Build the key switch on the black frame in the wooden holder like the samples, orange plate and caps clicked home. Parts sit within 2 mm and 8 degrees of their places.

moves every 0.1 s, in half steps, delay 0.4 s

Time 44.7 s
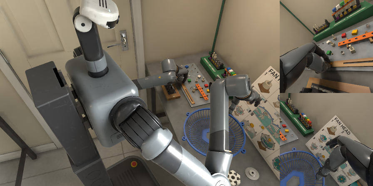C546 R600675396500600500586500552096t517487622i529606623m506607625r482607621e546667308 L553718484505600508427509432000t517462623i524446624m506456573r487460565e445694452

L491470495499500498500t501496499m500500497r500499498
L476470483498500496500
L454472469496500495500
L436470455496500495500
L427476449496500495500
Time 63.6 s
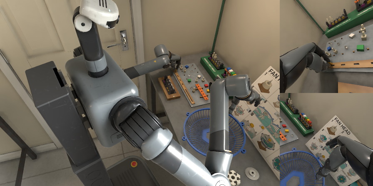C546 R600675396500600500586500552096t517487622i529606623m506607625r482607621e546667308 L546714513506600508426510433000t516460623i524445624m506456568r487460560e442690464

L451490411496500497500
L451498411496500497500
L452506412496500495500e438506450
L458514425496500495500e441502455
L469520444496500497500e453498462
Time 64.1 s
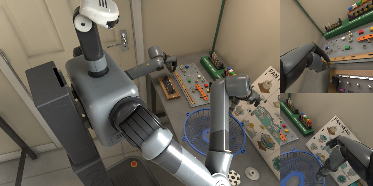C546 R600676396500600500586500552096t517487622i529606623m506607625r482607621e546667308 L537707497509599505427510433000t516460624i524445624m506456567r487459559e434692458

L482520467496500497500e473498475
L493518486497500499500
L499516498
L501512502
L500506500
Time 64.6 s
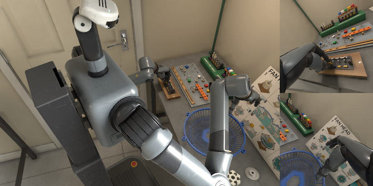C546 R599675396500600500586500552096t517487622i529606623m506607625r482607621e546667308 L526710478513599502427511432000t516460624i524445624m506456567r487459559e418694445

hold
hold
hold
hold
hold
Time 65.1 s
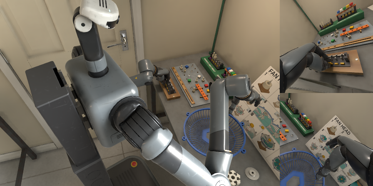C546 R600675396500600500586500552096t517487622i529606623m506607625r482607621e546667308 L526713477514599501427511432000t516460624i524445624m506456567r487459559e416694444

L501502502497500504500
L503506501496498506500
L503504501498498505500
L500502500
hold
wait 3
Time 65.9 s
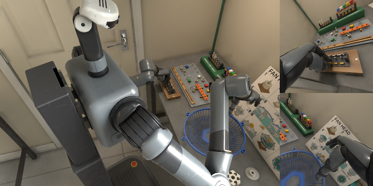C546 R600676396500600500586500552096t517487622i529606623m506607625r482607621e546667308 L526714477510599500428507431000t516460624i524445624m506456567r487459559e418694444

L500502500
L498504501501500497500
L499506503
L500506504502502499500
L500506504
L501506502
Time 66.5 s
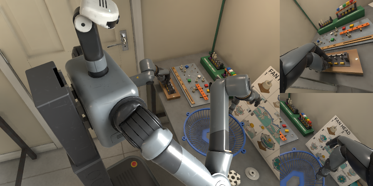C546 R600676396500600500586500552096t517487622i529606623m506607625r482607621e546667308 L526714477510599500428507431000t516460624i524445624m506456567r487459559e418694444

L500506500
hold
hold
hold
Lt501498499i500503499
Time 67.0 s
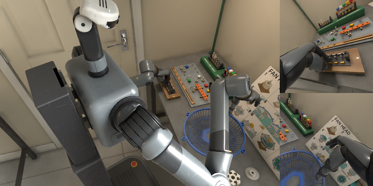C546 R600676396500600500586500552096t517487622i529606623m506607625r482607621e546667308 L526716478511599501427509432000t516460624i524445624m506456567r487459559e417694444

Lt499500500i500501500
Lt500501500i500499500
Lt500502500i500498500
Li500498500
hold
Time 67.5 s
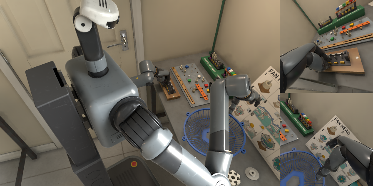C546 R600675396500600500586500552096t517487622i529606623m506607625r482607621e546667308 L526716478511599501427509432000t516460624i524445625m506456567r487459559e417694444

Li500498500
hold
hold
hold
hold
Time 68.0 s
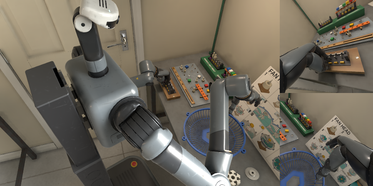C546 R600675396500600500586500552096t517487622i529606623m506607625r482607621e546667308 L526716478511599501427509432000t516462624i524443625m506456567r487459559e417694444

hold
L500472500
L501446502
L505448511t500502500i500501500m500500503r500501502
L511466528503500501500t500505500i500499500m500500505r500501505
L521482554504500503500i500498500m500500506r500501505
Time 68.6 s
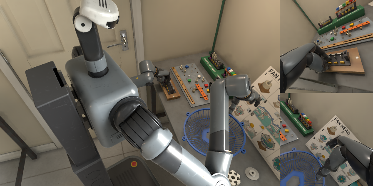C546 R600675396500600500586500552096t517487622i529606623m506607625r482607621e546667308 L526716478511599500427508432000t516462624i524442624m506456567r487459559e418694444

L529492575504500505500t501504500r500500505
L533498588m500500503
L535504592504500503500
L535510592
L535516592503500501500
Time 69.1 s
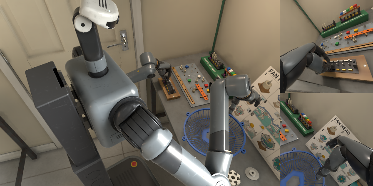C546 R599675396500600500586499552096t517487622i529606623m506607625r482607621e546667308 L528706484510599502427509432001t516466624i525441625m506457572r487460564e423694449

L534522590504500503500
L532524582505500502500
L525526561
L514528540504498500500
L506522517
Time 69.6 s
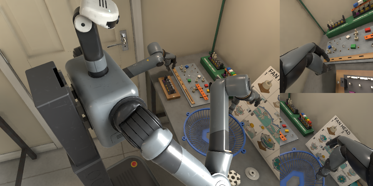C546 R600675396500600500586499552096t517487622i529606623m506607625r482607621e546667308 L538708508507600504427508433004t517468624i525440625m506457575r487460566e436691462

L502512504
hold
hold
hold
hold
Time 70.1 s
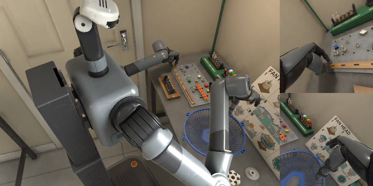C546 R600676396500600500586500552096t517487622i529606623m506607625r482607621e546667308 L544714523506600507427509432004t517468624i525440625m506457575r487460566e442688467

hold
L500504500501502502500
L500510500501504502500
L500512500
L498514501
L500510500
L500508500
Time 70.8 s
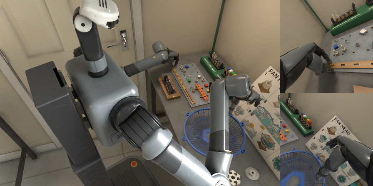C546 R600675396500600500586500552096t517487622i529606623m506607625r482607621e546667308 L543715523506600508427509433004t517468624i525440625m506457575r487460566e442688467

hold
hold
hold
Lt500495500i500504500
hold
